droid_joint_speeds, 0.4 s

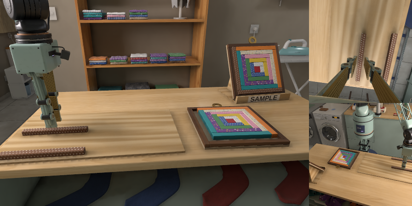R joints -42 57 79 0 44 -48, 716 625 65, 0 0 -100, -100 -1 0, 30. Torso joints 222. Base. Camera 105 340 371, 91 -7 -40, -8 -100 0

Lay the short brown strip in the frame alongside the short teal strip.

[0.00, 0.05, 0.00, 0.00, -0.05, 0.00, 0.83, 0.000, 0.000, 0.000, 0.000]
